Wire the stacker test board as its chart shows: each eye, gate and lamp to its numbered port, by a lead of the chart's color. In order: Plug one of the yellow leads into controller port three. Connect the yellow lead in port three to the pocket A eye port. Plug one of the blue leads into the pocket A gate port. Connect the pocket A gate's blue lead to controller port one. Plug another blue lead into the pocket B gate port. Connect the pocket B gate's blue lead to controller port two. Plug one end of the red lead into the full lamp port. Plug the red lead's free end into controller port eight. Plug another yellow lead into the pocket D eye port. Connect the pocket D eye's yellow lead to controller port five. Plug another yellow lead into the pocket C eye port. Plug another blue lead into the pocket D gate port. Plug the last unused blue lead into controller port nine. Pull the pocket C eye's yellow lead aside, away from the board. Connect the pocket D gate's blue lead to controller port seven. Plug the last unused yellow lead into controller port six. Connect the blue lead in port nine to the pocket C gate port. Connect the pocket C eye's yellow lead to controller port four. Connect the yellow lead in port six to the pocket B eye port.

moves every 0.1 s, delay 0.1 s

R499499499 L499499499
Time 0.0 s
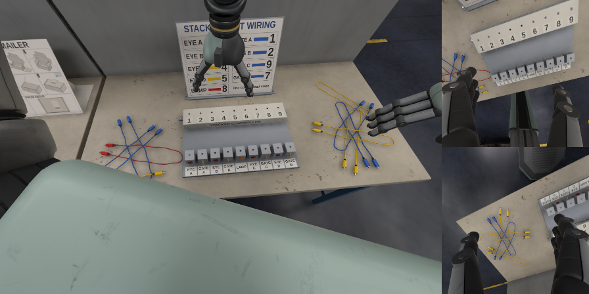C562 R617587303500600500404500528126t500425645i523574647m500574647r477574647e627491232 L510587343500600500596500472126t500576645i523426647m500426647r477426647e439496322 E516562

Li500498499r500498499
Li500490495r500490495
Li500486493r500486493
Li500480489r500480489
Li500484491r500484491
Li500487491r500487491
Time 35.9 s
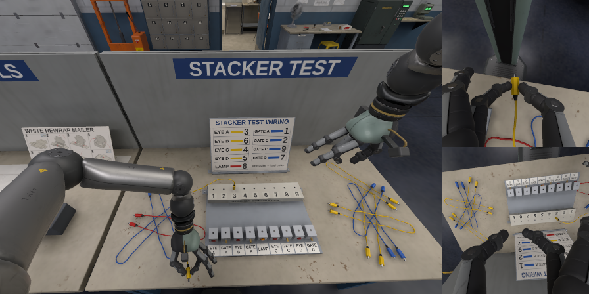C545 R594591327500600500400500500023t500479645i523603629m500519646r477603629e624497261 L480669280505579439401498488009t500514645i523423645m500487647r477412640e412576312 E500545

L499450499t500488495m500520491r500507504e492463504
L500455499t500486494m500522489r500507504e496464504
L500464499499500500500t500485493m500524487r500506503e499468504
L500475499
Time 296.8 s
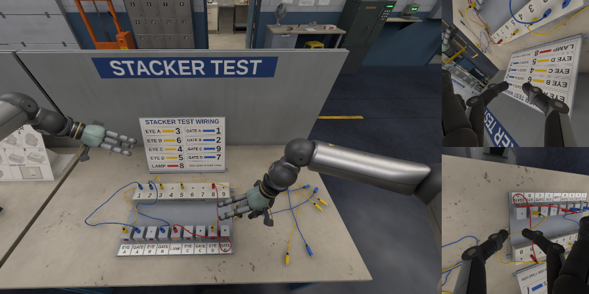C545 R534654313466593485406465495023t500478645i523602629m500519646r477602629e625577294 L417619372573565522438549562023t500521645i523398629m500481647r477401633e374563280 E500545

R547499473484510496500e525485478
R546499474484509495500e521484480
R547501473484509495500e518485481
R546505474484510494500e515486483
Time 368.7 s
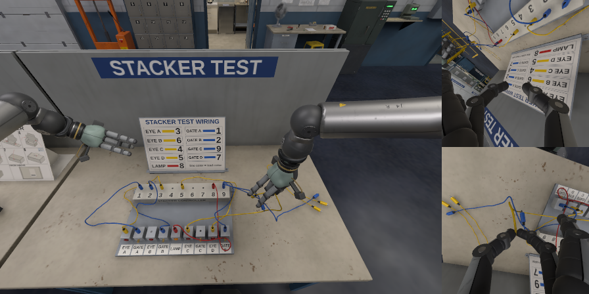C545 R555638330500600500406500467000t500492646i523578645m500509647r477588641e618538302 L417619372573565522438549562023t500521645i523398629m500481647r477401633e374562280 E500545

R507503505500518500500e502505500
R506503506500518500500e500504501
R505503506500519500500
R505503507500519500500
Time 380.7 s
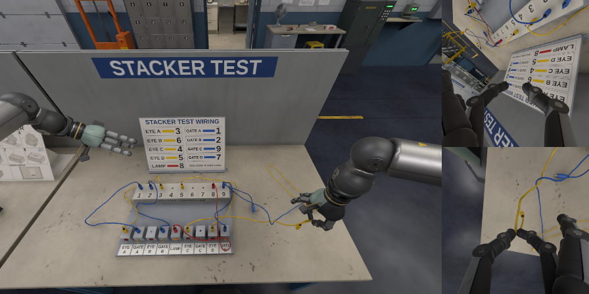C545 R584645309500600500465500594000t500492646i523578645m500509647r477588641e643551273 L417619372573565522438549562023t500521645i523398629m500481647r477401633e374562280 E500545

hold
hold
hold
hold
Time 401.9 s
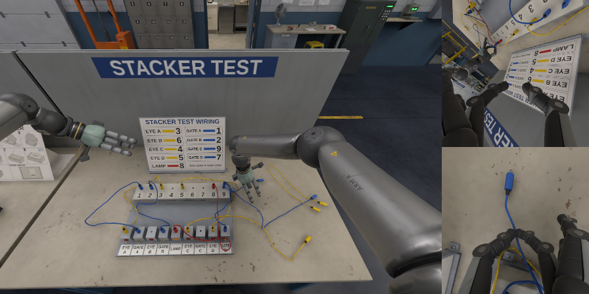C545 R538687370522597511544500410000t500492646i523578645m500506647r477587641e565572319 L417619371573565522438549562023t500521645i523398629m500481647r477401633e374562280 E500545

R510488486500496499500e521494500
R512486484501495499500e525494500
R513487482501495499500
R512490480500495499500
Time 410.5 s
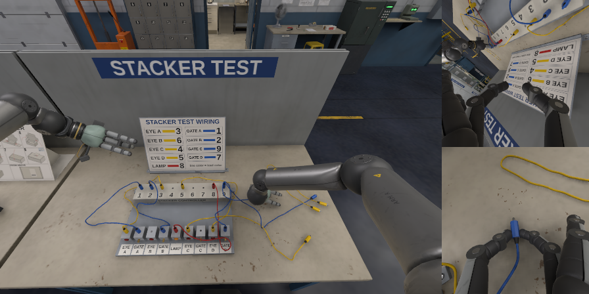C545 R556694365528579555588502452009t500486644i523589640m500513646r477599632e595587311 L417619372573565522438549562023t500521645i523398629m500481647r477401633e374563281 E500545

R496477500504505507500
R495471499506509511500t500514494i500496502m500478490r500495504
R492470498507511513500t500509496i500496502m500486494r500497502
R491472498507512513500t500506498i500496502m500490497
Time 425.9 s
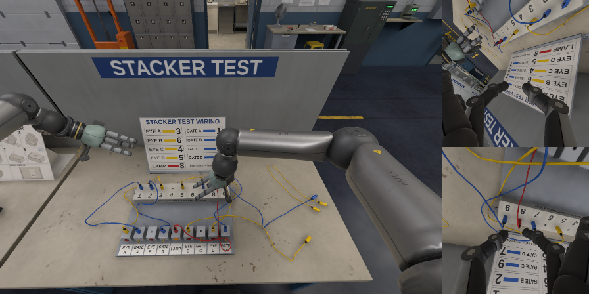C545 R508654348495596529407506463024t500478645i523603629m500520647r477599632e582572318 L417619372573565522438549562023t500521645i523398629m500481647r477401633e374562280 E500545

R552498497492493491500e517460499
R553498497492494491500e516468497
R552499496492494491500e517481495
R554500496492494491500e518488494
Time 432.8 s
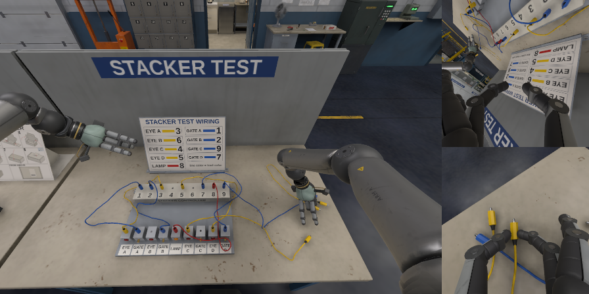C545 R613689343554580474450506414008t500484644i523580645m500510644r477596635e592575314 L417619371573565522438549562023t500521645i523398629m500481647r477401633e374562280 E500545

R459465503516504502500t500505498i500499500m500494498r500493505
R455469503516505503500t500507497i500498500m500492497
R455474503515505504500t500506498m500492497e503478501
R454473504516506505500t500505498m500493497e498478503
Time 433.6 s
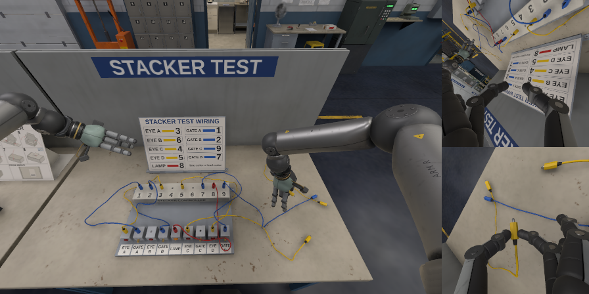C545 R575663348542590508436536432009t500484644i523577645m500511644r477586642e595552316 L417619371573565522438549562023t500521645i523398629m500481647r477401633e374562280 E500545

R455474504515505507500e480478505
R456475503514506507500e481482504
R454475504514506509500e475479504
R455477504514505509500e475480503
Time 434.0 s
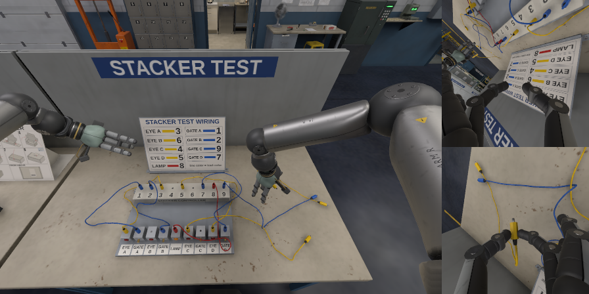C545 R555652350534591526426542447009t500484644i523578645m500511644r477586642e587542318 L417619371573565522438549562023t500521645i523398629m500481647r477401633e374562280 E500545

R453482504514505509500e472491504
R451489504513506509500e471501505
R450495504513506510500e468506505
R450499504513505511500e467508504
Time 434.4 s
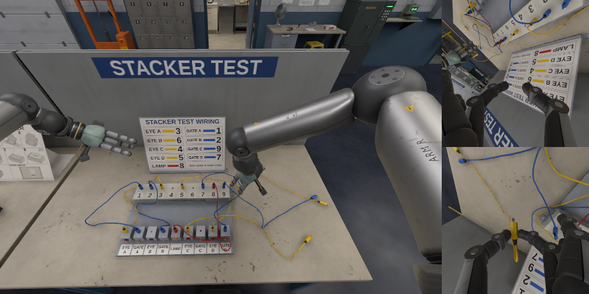C545 R536646353525588540418541460009t500484644i523578645m500511644r477586642e577540319 L417619372573565522438549562023t500521645i523398629m500481647r477401633e374562280 E500545

R450500505513504511500t500508497m500489496
R450499505513504511500t500506498m500492497
R449500504512505512500t500507498m500491497
R450500505512504512500t500506498m500492497
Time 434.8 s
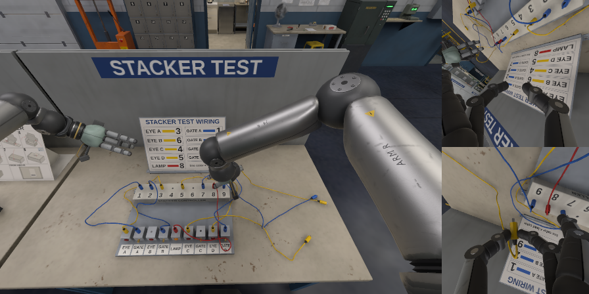C545 R510646356513581557409532475009t500484644i523578645m500511645r477586642e559545320 L417619372573565522438549562023t500521645i523398629m500481647r477401633e374562280 E500545

R451500505512504512500t500507498e465513496
R451500504511503513500t500508497m500489495e464513496
R450502504511503514500t500507498m500491497e471522495
R454507505511503513500t500508497m500489495
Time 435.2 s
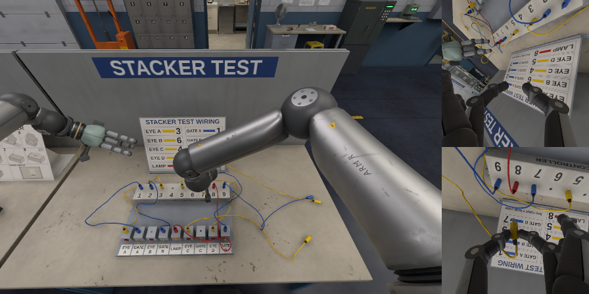C545 R488646359502572569403517484009t500484644i523578645m500511645r477586642e545552319 L417619372573565522438549562023t500521645i523398629m500481647r477401633e374562280 E500545

R463522504510502513500t500510496m500486494e481537493
R476536502508501511500t500511495m500484492e495548494
R490545500505501507500t500513495m500482491e506554494
R501546500503500503500t500515494m500480490e510546494
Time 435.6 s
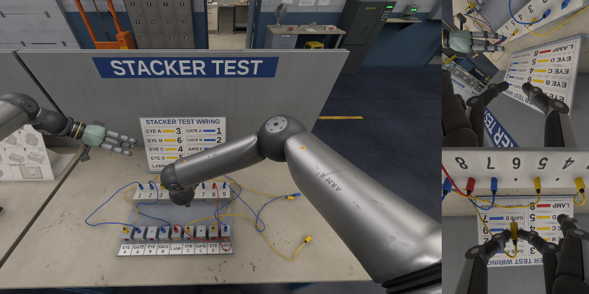C545 R473655360493563577401502489008t500484644i523578645m500510645r477586642e540566317 L417619372573565522438549562023t500521645i523398629m500481647r477401633e375562280 E500545

R504538499m500479489e509534494
R504527498t500515493e506523495
R503512498m500478489e503511497
Rt500510496m500485493
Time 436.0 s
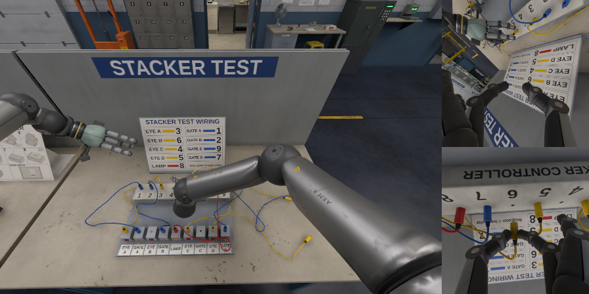C545 R472671361492561579401500490007t500485644i523578645m500510644r477586642e543582314 L417619372573565522438549562023t500521645i523398629m500481647r477401633e374562280 E500545

R501500499t500506498i500499501m500491497
hold
hold
hold
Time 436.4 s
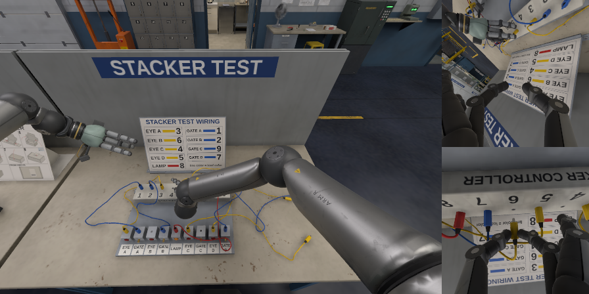C545 R472672361491561579401500489009t500484645i523577645m500511645r477586642e544582314 L417619372573565522438549562023t500521645i523398629m500481647r477401633e374562280 E500545

R501505497e500507497
R500511496e501512496
R501511497e499510496
R502508499
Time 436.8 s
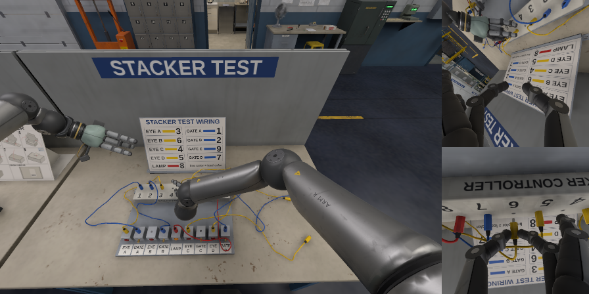C545 R472675360491561579401500489009t500484645i523577646m500511645r477586642e544585313 L417619372573565522438549562023t500521645i523398629m500481647r477401633e374562280 E500545

hold
R501501499
Ri500501499m500489496
Rt500508497m500487494
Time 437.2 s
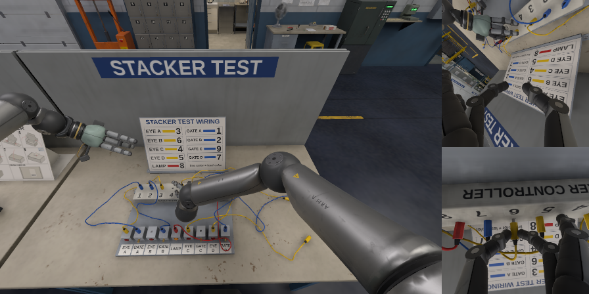C545 R472677360491561579401500489009t500484645i523577646m500511645r477586642e544586313 L417619372573565522438549562023t500521645i523398629m500481647r477401633e374562280 E500545

Rt500510496m500485493
Rt500511496m500483492
Rt500513495m500481491
Rt500515494m500479489
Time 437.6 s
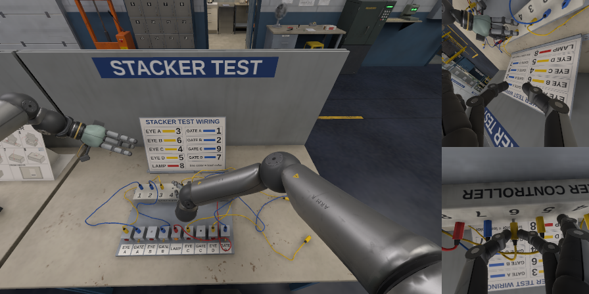C545 R472677360491561579401500489008t500484645i523578645m500510645r477586642e544586313 L417619372573565522438549562023t500521645i523398629m500481647r477401633e374562280 E500545

Rt500516493m500478488
R501501499t500517493m500476487
R500502499t500518492m500475486
R501503499
R501504499
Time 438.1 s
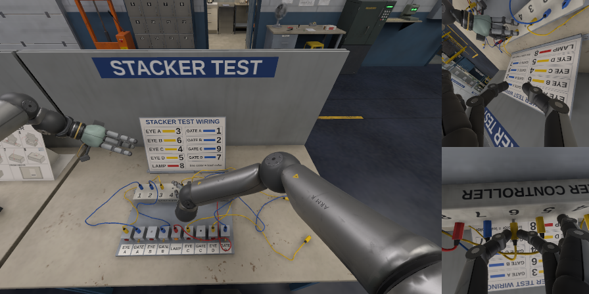C545 R472677360491561579401500489007t500485645i523578645m500509644r477586642e544586313 L417619372573565522438549562023t500521645i523398629m500481647r477401633e374562280 E500545

hold
hold
hold
hold
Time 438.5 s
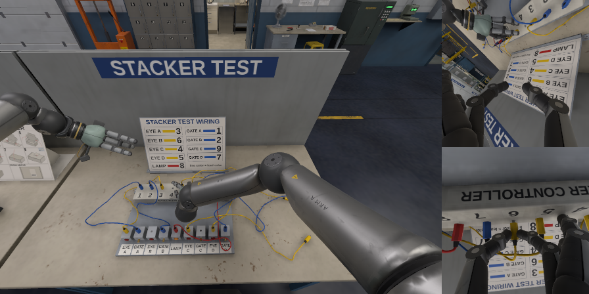C545 R472678361491561579401499489007t500485645i523578645m500509644r477586642e543587313 L417619372573565522438549562023t500521645i523398629m500481647r477401633e374562280 E500545

hold
R502503499t500522489m500470481
R502504499t500523489m500469480e501505498
R501506499e501508497
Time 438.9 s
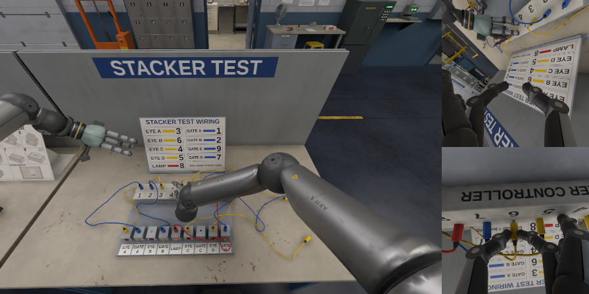C545 R472678361491561579401500489006t500485644i523578645m500509644r477586642e544587313 L417619372573565522438549562023t500521645i523398629m500481647r477401633e374562281 E500545

R501509499e501508497
R502509501
R502511501m500470480
Rt500516492m500480489
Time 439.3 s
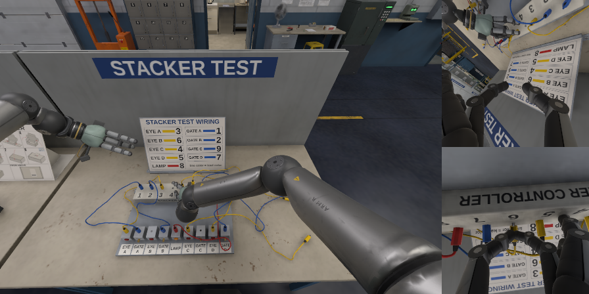C545 R471679361489561579401496489000t500491642i523579644m500503641r477586642e545589313 L417619372573565522438549562023t500521645i523398629m500481647r477401633e374563281 E500545

R501509500t500512494i500501500m500485493r500504498
Rt500513494m500483492r500504497
Rt500514493i500501500m500481490r500504497
Rt500515493m500480489r500501499
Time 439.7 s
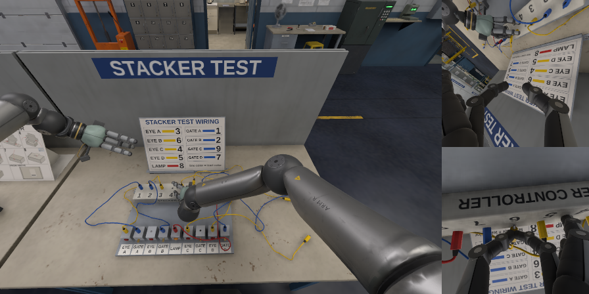C545 R471680361488561578401495489000t500491643i523583642m500503643r477589640e545588313 L417619372573565522438549562023t500521645i523398629m500481647r477401633e374563281 E500545

Ri500498501r500498501
Rt500511495i500499501m500486493
Rt500507497i500501500m500492496
R500505498t500508497i500502499m500491496
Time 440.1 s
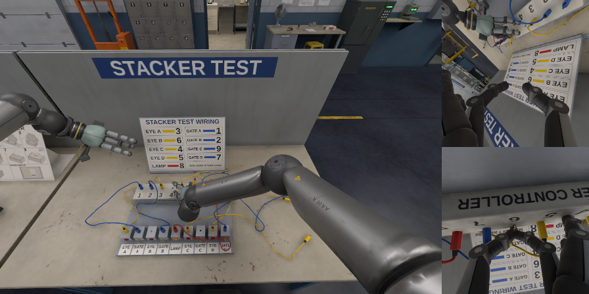C545 R471680362489561578401495490000t500491643i523584642m500503643r477588640e545588313 L417619372573565522438549562023t500521645i523398629m500481647r477401633e374563281 E500545

R500501498t500504498i500504498m500496498r500504498
R501497498t500495501i500506496m500506502r500510493
R501496498t500490501i500513491m500514503r500511492
R501495498t500490501i500513491
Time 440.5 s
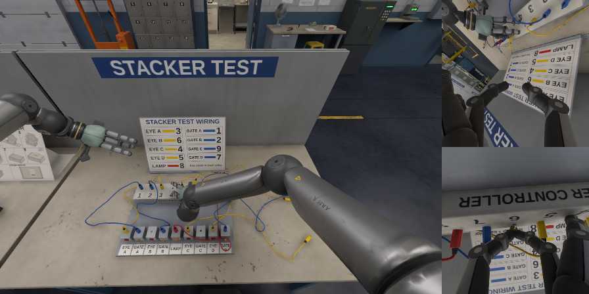C545 R472679361490561578401498489000t500489644i523589640m500506644r477594637e546588312 L417620372573565522438549562023t500521645i523398629m500481647r477401633e374562280 E500545

Rt500492501i500513490m500510502
Ri500507494r500504497
Rr500504497
Rr500504496
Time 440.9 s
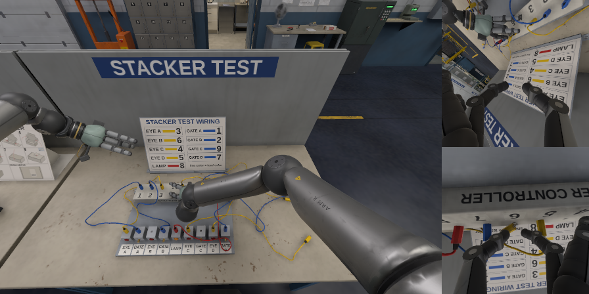C545 R472678361491561579401499489020t500480645i523602629m500518646r477599632e546589312 L417619372573565522438549562023t500521645i523398629m500481647r477401633e374562280 E500545

Rr500504497
Rr500504496
Rr500504496
Rr500502498
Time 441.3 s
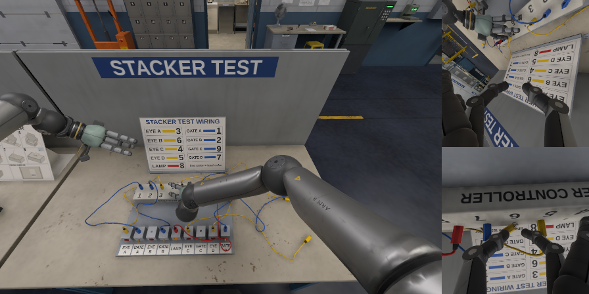C545 R472679361491561579401500489020t500480645i523603629m500518646r477602629e546589312 L417619372573565522438549562023t500521645i523398629m500481647r477401633e374562280 E500545

hold
hold
Rt500499500m500502500
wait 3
R501498499
hold
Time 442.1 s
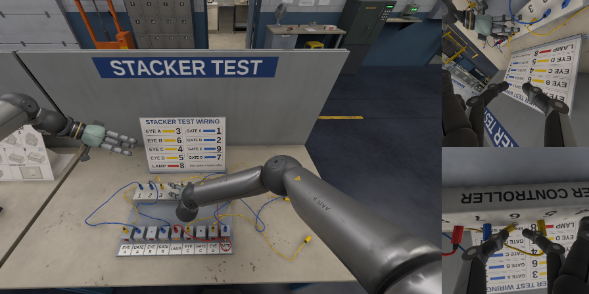C545 R472678361491561579401500489023t500479645i523603629m500520646r477603629e546589312 L417619372573565522438549562023t500521645i523398629m500481647r477401633e374562280 E500545

hold
hold
R502498492498500500500
R504497481494500500500
R505493474489500499500
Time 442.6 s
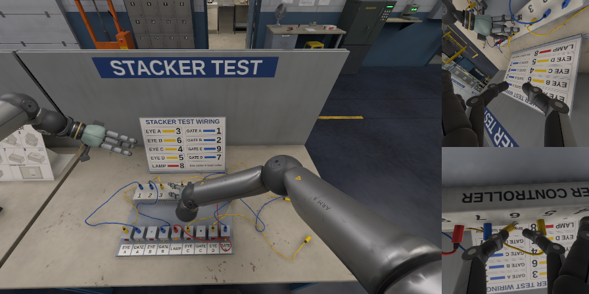C545 R472678360491562578401499489023t500479645i523603629m500520646r477603629e547589312 L417619372573565522438549562023t500521645i523398629m500481647r477401633e374562280 E500545

R505487471484500498500e511508499
R503478476483500498500
R502470487485500498500
R502466496488503501500
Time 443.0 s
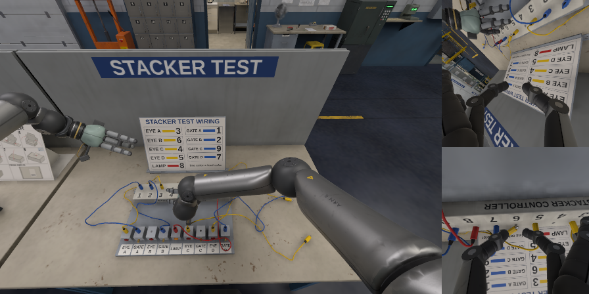C545 R473673349492577564401499489023t500479645i523603629m500520646r477603629e552591312 L417619372573565522438549562023t500521645i523398629m500481647r477401633e374562280 E500545

R503468502490509506500
R503476506492512509500
R503483507493513510500e506494503
R503487508492514511500e506487506
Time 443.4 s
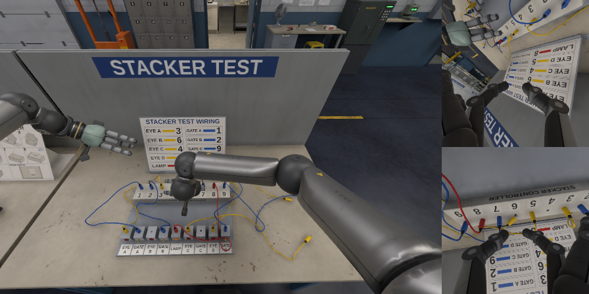C545 R474660349492585552400491499023t500479645i523603629m500520646r477603629e555590313 L417619372573565522438549562023t500521645i523398629m500481647r477401633e374562280 E500545

R503490508492514511500e506481508
R503491509492514510500e505484507
R504492510492514509500
R504495510492514509500
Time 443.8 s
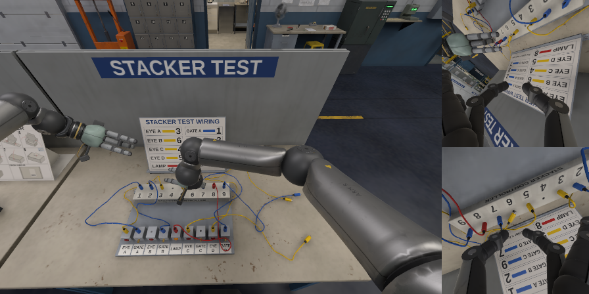C545 R475656354488590542406475525023t500479645i523603629m500520646r477603629e558583316 L417619372573565522438549562023t500521645i523398629m500481647r477401633e374562280 E500545

R504497511492513509500
R505498511491514508500
R505499511491514508500
R504501511491514508500
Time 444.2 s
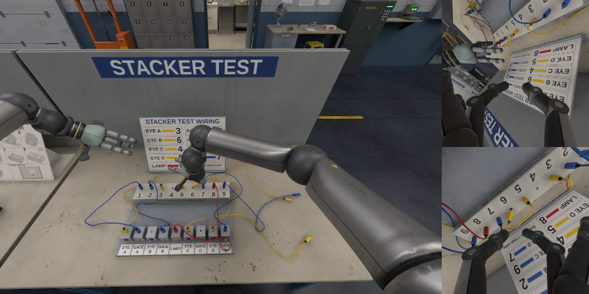C545 R476655358485593534416470544023t500479645i523603629m500520646r477603629e560584316 L417619372573565522438549562023t500521645i523398629m500481647r477401633e374562280 E500545

R505502511491514507500
R504504509491515506500
R504506508491515506500
R503508506491514506500
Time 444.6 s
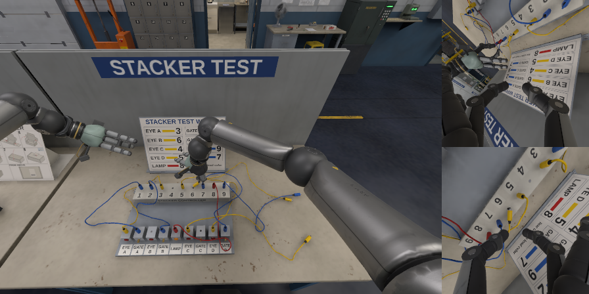C545 R477657363481595524433470568023t500479645i523603629m500520646r477603629e559586315 L417619371573565522438549562023t500521645i523398629m500481647r477401633e374562280 E500545

R503509505490515506500
R503510503490515505500
R502511501490515504500
R502512500491515504500
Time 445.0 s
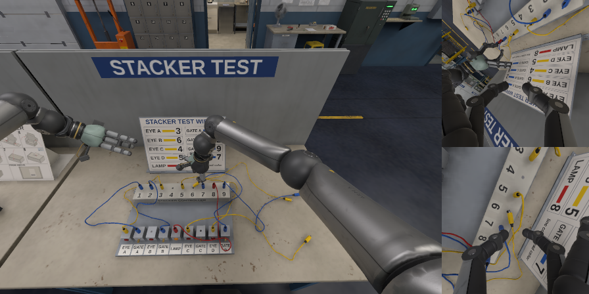C545 R478660366478596515450476583023t500479645i523603629m500520646r477603629e557587315 L417619371573565522438549562023t500521645i523398629m500481647r477401633e374562280 E500545

R502513500491514504500
R503514500492512503500
R501514499494509502500
R501510498497505501500
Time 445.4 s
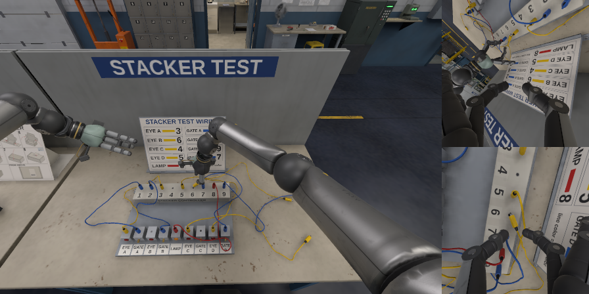C545 R478667366474597506472487595023t500479645i523603629m500520646r477603629e551589313 L417619371573565522438549562023t500521645i523398629m500481647r477401633e374562280 E500545

R502504498
hold
R501499498500500500500
R501499498
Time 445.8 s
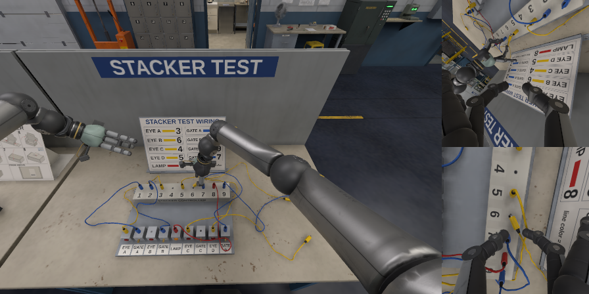C545 R478670366474596504475489596023t500479645i523603629m500520646r477603629e551589313 L417619371573565522438549562023t500521645i523398629m500481647r477401633e374562280 E500545

hold
hold
hold
R497498492
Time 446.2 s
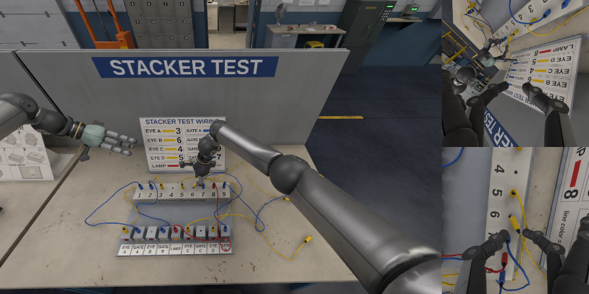C545 R478670366474597504475489596023t500479645i523603629m500520646r477603629e551589313 L417619371573565522438549562023t500521645i523398629m500481647r477401633e374562280 E500545

R493499487
R493503489
R496508494
R498511498
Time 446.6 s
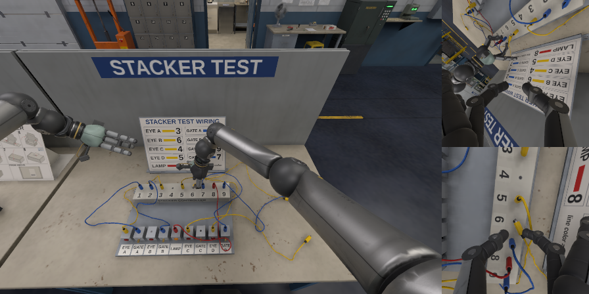C545 R475671363474597504475489596023t500479645i523603629m500520646r477603629e550591312 L417619371573565522438549562023t500521645i523398629m500481647r477401633e374562280 E500545

R501511503
R503509506
R504505508
hold
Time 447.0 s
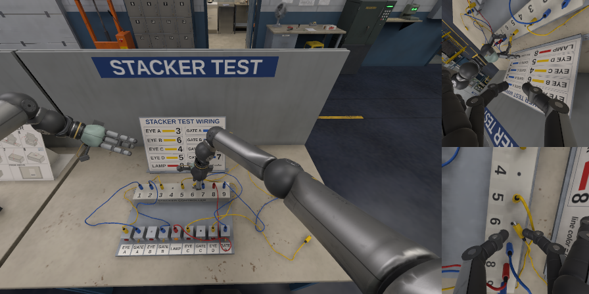C545 R475675365474597504475489596023t500479645i523603629m500520646r477603629e547591311 L417619371573565522438549562023t500521645i523398629m500481647r477401633e374562280 E500545

R503499501
hold
R501499498
hold
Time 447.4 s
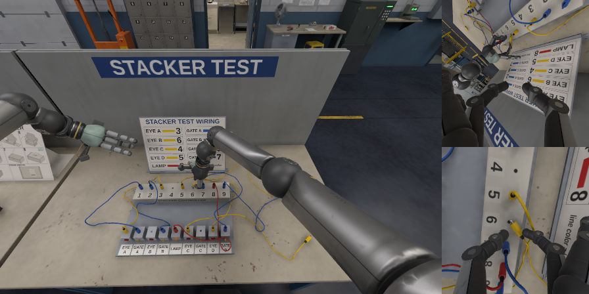C545 R475676366474597504475489596023t500479645i523603629m500520646r477603629e545590311 L417619371573565522438549562023t500521645i523398629m500481647r477401633e374562280 E500545

hold
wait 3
R502498497
hold
hold
